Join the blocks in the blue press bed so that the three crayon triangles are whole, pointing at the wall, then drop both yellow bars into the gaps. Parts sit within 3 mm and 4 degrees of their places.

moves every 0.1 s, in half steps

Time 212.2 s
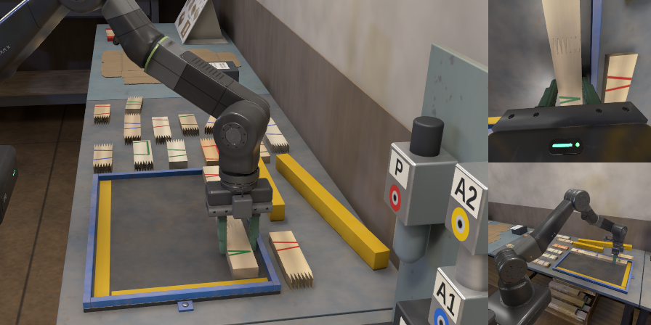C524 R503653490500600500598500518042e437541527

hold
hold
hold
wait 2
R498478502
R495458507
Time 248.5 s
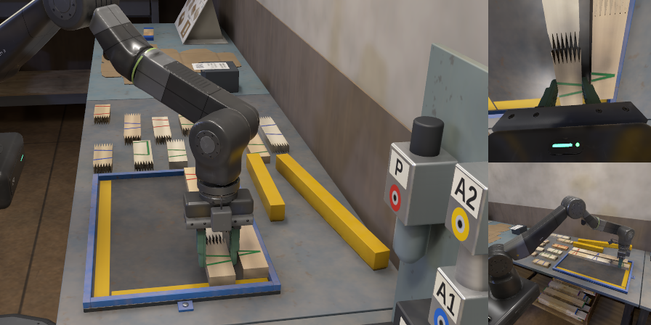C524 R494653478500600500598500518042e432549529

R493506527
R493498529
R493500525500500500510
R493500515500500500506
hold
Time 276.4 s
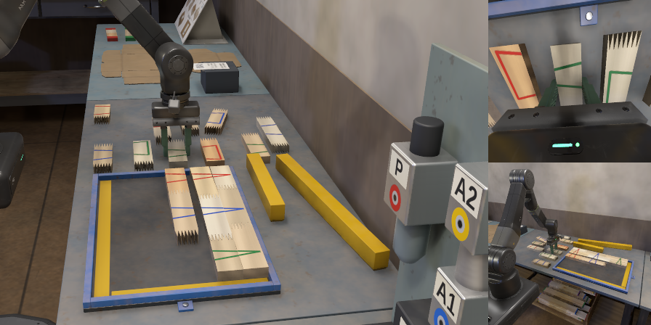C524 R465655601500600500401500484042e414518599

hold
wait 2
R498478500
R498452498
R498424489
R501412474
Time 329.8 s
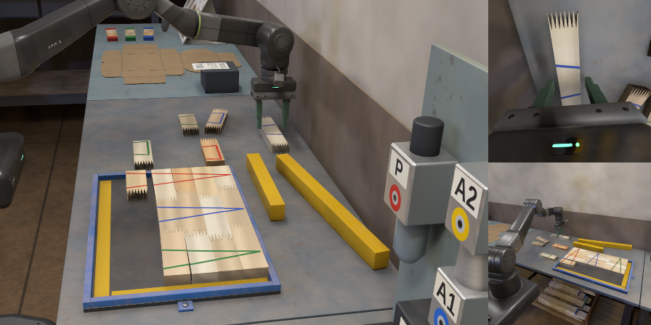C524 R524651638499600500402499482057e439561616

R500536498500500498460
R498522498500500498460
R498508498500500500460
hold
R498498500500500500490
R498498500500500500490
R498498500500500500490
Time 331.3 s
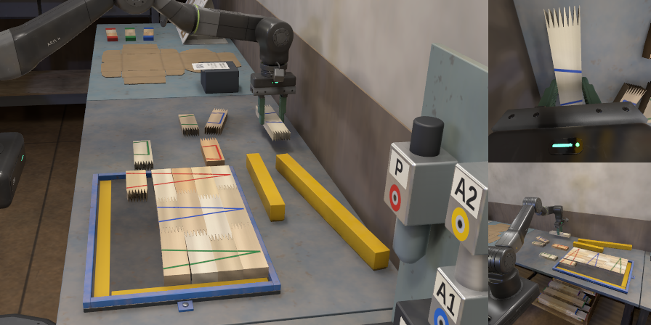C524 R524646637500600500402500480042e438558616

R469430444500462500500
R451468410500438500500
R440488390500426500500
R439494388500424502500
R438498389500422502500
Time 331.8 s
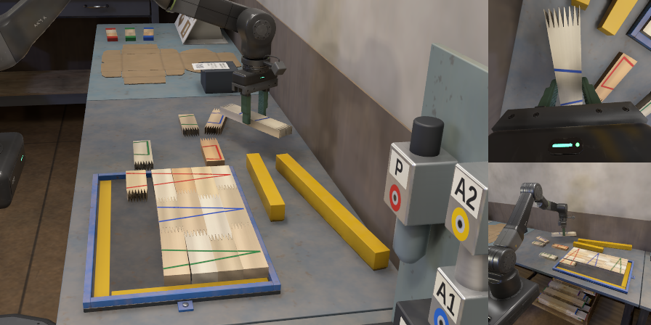C524 R510637611500600500431500427042e430536603

R440500390500422500500
R440498390498422500500
R440498390498422500500
R440498390498422500500
R438498389500422500500
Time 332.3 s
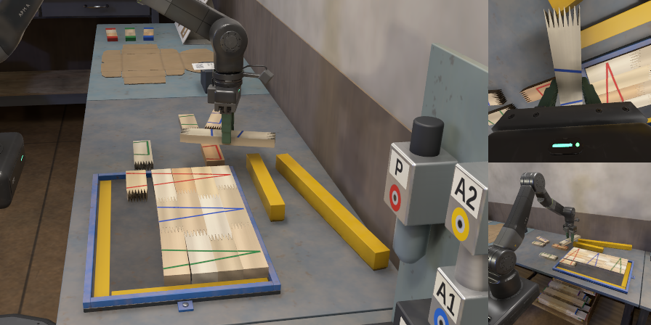C524 R495637582501600500497500400042e422522588

R438496391500422502500
R440498392498424502500
R440498390498424500500
R440498390500422500500
R440498392500422500500
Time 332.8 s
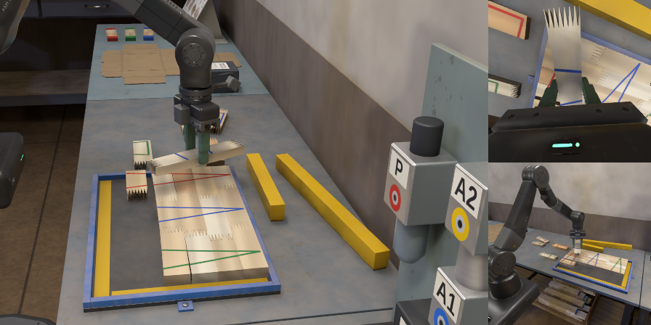C524 R479637552500600501563501423042e415515572

R440498392498422500500
R440498392498422500500
R438498391498422500500
R440498392498422500500
R442500394498424500500
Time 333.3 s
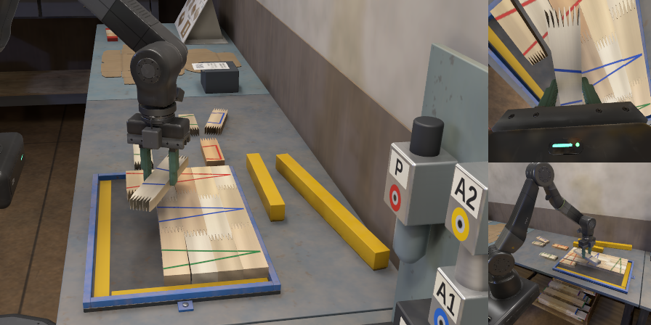C524 R463637522500600500599500484042e408512557

R449510408498434500500
R458522428500446502500
R473532457500466502500
R487534479498484500500
R495522495
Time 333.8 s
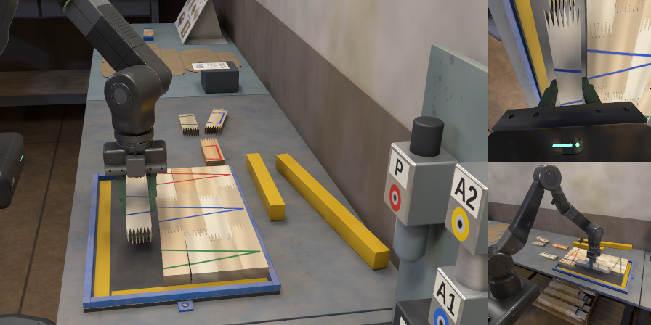C524 R456644508500600500598500518042e409515547

hold
hold
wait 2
R497498504
R499498506
hold
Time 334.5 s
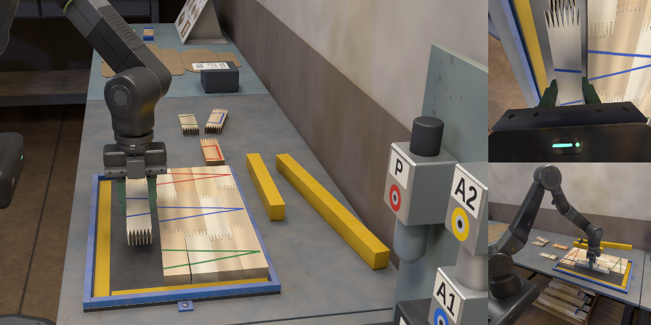C524 R456645509500600500598500518042e409515547

hold
hold
R498516502
R495534503
R495540507
R496532513
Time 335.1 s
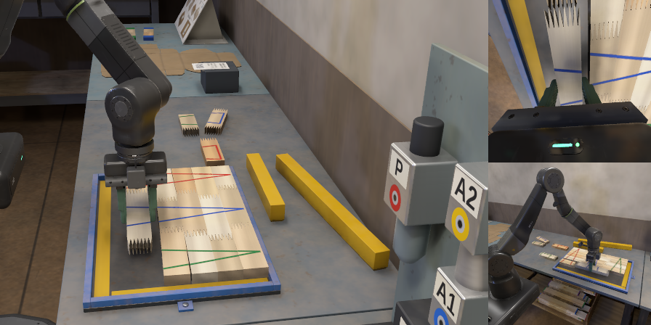C524 R456651509500600500598500518042e413518546

R494518521
R493504527
R493500529
R493500525500500500510
R495500515500500500506
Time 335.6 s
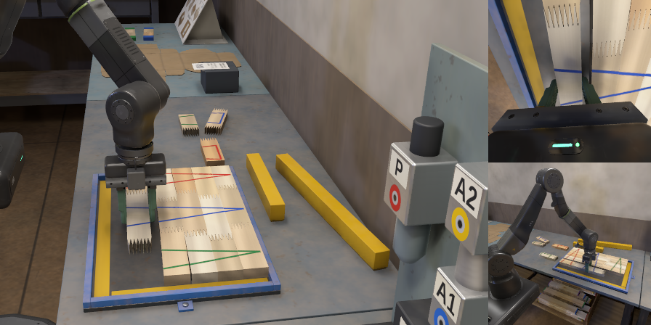C524 R454653515500600500598500518042e414518548

hold
hold
hold
hold
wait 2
R498478502
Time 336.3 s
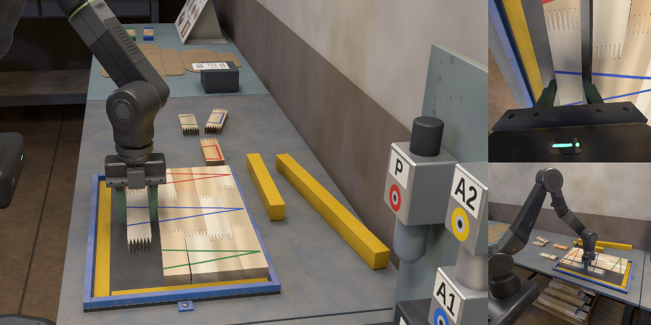C524 R454653516500600500598500518048e414518549

R499454504500500500509
R499428516
R502416533
R506438570
R509470607
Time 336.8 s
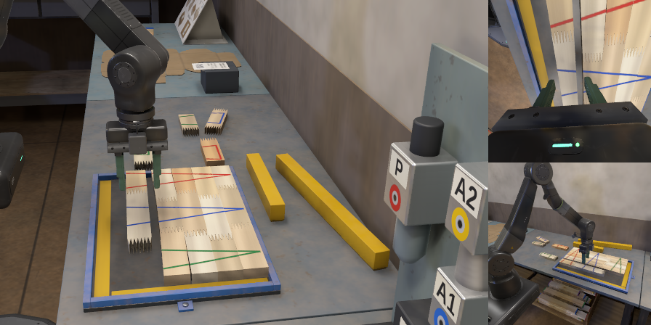C524 R455637524500600500598500518057e404509557

R510490626
R510496626
R510500626
R512500626
R512500626
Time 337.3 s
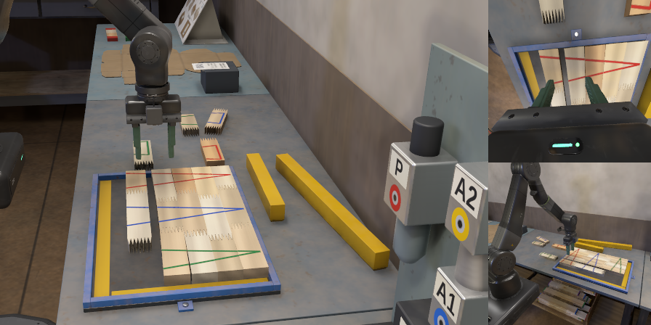C524 R458636557500600499598501518057e402506574

R510498626502498498500
R510498626
R512498626
R512500624
R512500624
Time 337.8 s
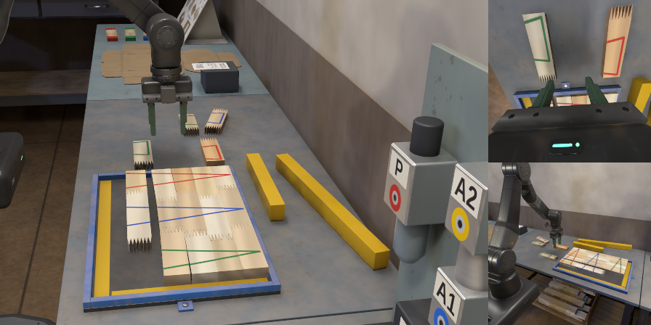C524 R462636591500600500598500519057e401507590

R512500624
R510500626
R510498624
R512498624
R512500624
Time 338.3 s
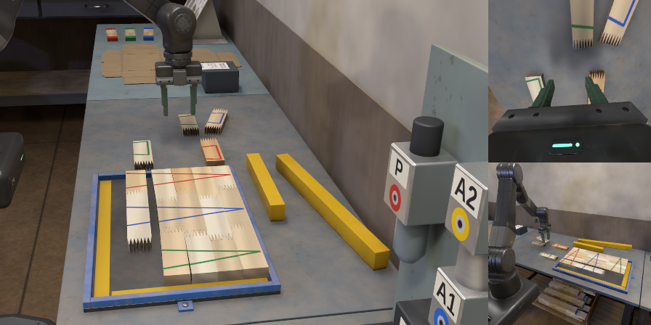C524 R465636625500600500598500519057e402512606

R511502622
R509514607
R509530589
R505540554
R500538520
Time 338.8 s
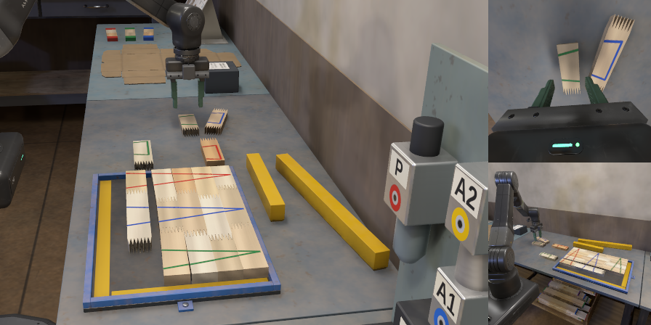C524 R468642651500600500598500519057e405521621

R500522502
hold
hold
hold
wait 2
R499498494
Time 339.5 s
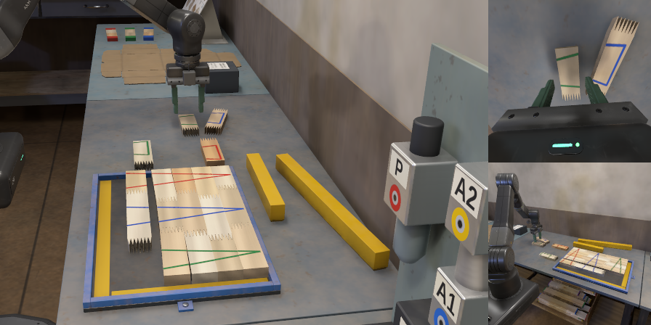C524 R468645652500600500598500519057e406523622

hold
hold
hold
R498520498
R496540497
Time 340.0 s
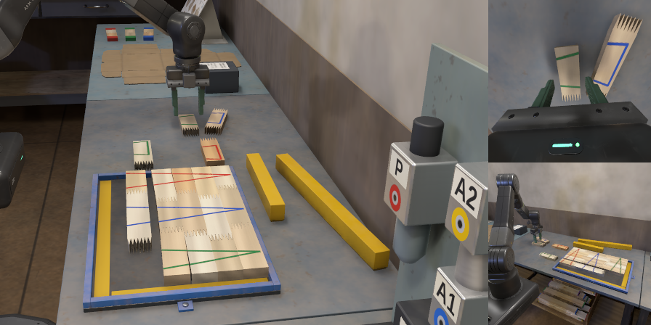C524 R468648651500600500598500519057e407524623

R498546498
R498538498500500500460
R498522498500500500460
R498508498500500500460
hold
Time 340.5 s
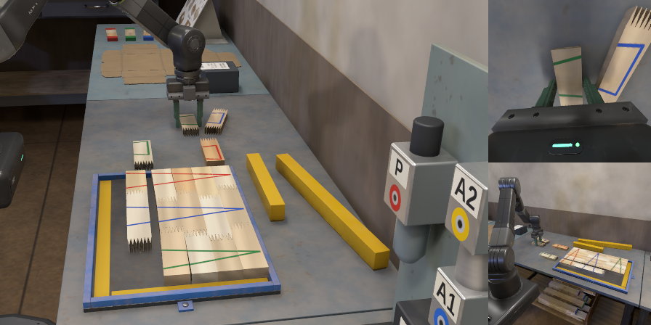C524 R468655651500600500598500519043e410528625

R498498500500500500460
R498498500500500500490
R498498498500500500490
R498498498500500500490
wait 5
R500476498
R499452496
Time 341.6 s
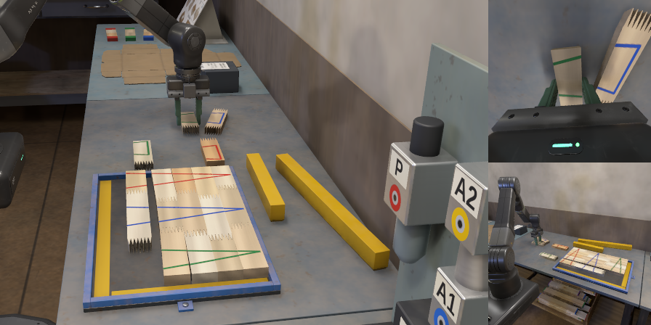C524 R468652651500600500598500519042e410527625

R498422487500504500500
R497410471500514500500
R496434432500534500500
R495470391500552500500
R497492371500562500500
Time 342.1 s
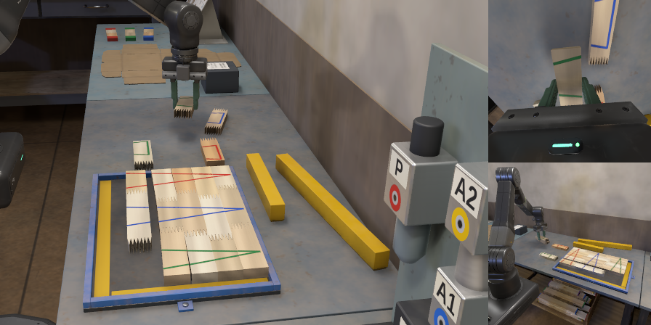C524 R467637634500600500599500490042e404516613

R495496371500566500500
R493498371500566500500
R495498371500564500500
R495498371498564500500
R495498371498564500500
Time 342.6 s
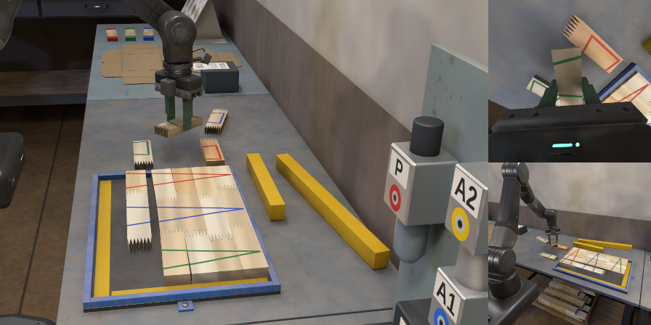C524 R466637599500600500575500434042e404510596

R495498371498564500500
R495500371500564500500
R495500371500564500500
R495498371498564500500
R494498373498564500500
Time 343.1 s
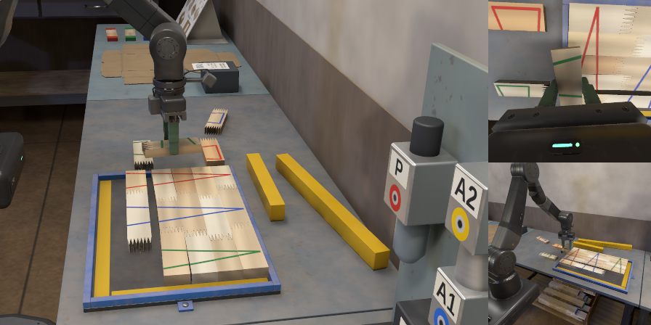C524 R465637565500600500525500403042e406508579

R494498373498564500500
R495498371500564500500
R495498371500564500500
R494498373498564500500
R494500373498564502500
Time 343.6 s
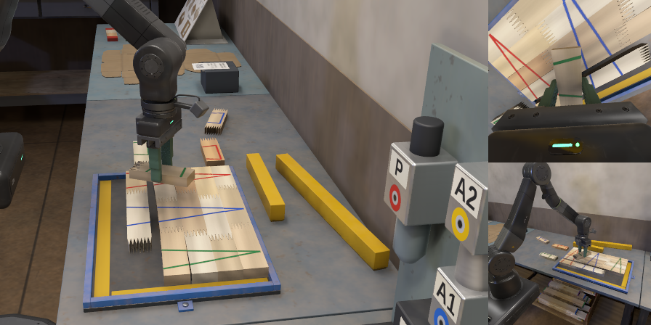C524 R464637533500600501471501404042e408511561

R494498373498564500500
R494498373500564500500
R494498375500564500500
R494500375498564500500
R494498375498564500500
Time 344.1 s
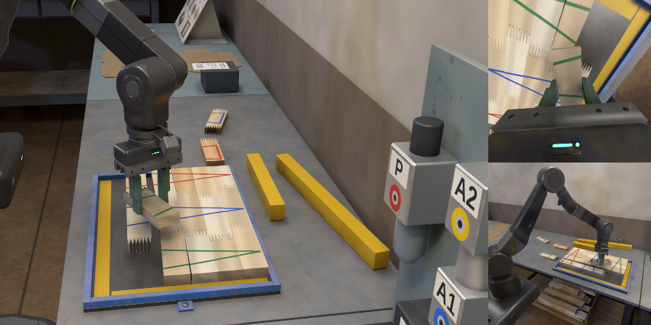C524 R463637495500600501418500443042e410517543

R494498377498562500500
R495508389498556500500
R496520410498546500500
R496532444500530500500
R496534477500514500500
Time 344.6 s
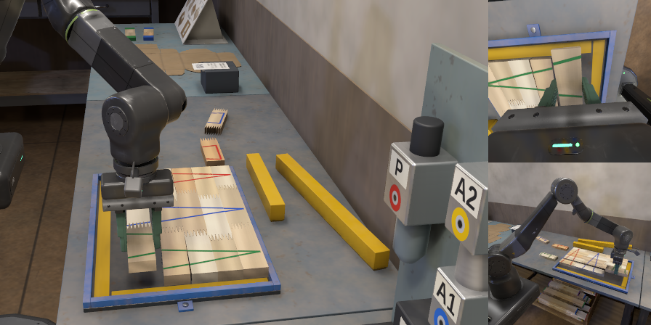C524 R462642472500600501402500480042e413527527

R499522496
hold
hold
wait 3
R497498506
hold
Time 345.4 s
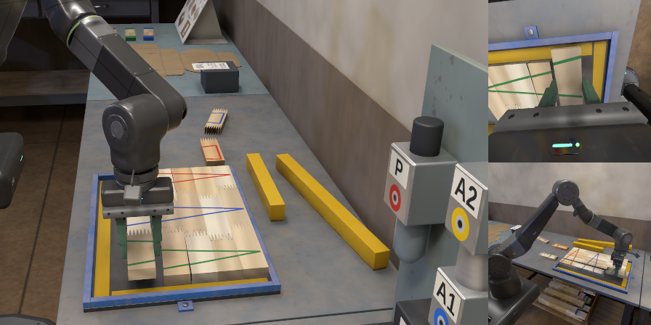C524 R463645471500600500402500482042e414529526

hold
hold
R498516502
R497534504
R497540508
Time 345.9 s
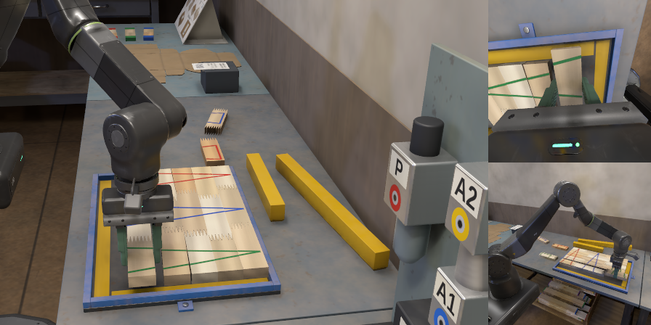C524 R462650472500600500402500482042e415531525

R496532511
R495518519
R493506527
R493498529
R493500525500500500510
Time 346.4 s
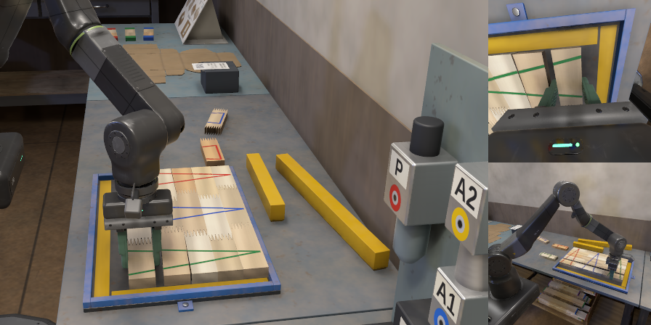C524 R461653477500600500402500482042e416531527

R495500515500500500506
hold
hold
hold
hold
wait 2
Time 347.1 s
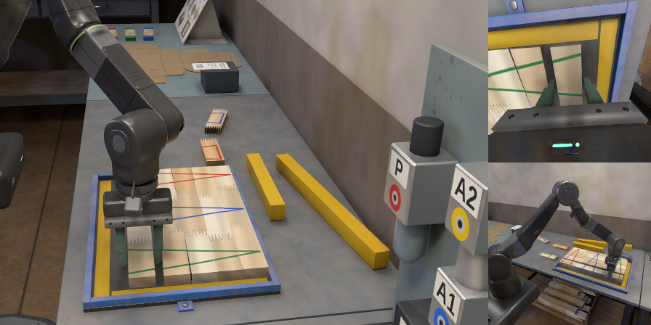C524 R461653479500600500402500482048e416530528

R498476502
R495456507500500500474
R479456537
R461472570
R447484592
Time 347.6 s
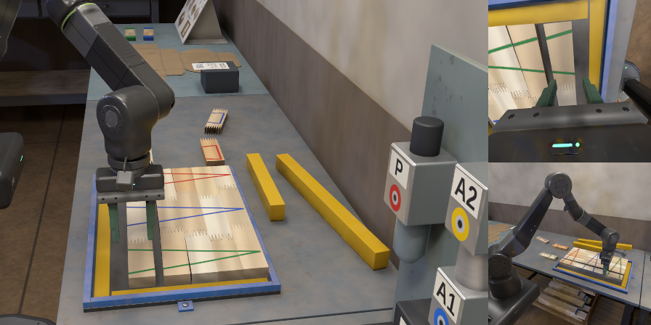C524 R456646489500600500402500482040e411522534

R442494599
R441498601500500500500
R444502596
R459522570
R479542539
